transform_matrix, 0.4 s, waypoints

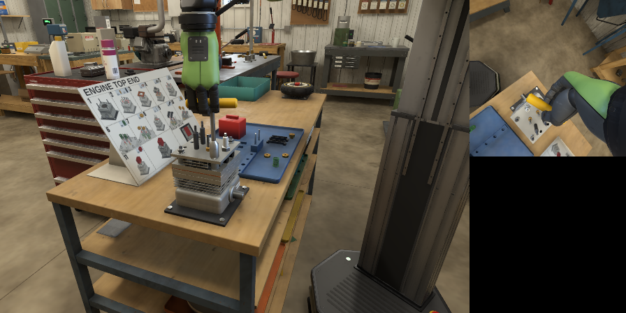R 639 -168 1095, -39 -45 -80, 52 61 -60, 15, tips 13 32 123, 21 62 125, 4 62 125, -12 61 122. Base. Camera 958 321 1240, -55 -72 -42, -79 61 -1
matrix: -0.758 0.520 -0.394 0.639 0.653 0.611 -0.447 -0.168 0.008 -0.596 -0.803 1.095; gripper: 0.015; thumb: 0.013 0.032 0.123; index: 0.021 0.062 0.125; middle: 0.004 0.062 0.125; ring: -0.012 0.061 0.122
base: 0.000 0.000 0.000

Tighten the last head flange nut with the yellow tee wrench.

matrix: -0.757 0.520 -0.395 0.639 0.653 0.611 -0.447 -0.168 0.009 -0.596 -0.803 1.094; gripper: 0.020; thumb: 0.013 0.029 0.123; index: 0.021 0.065 0.125; middle: 0.004 0.066 0.125; ring: -0.012 0.065 0.122
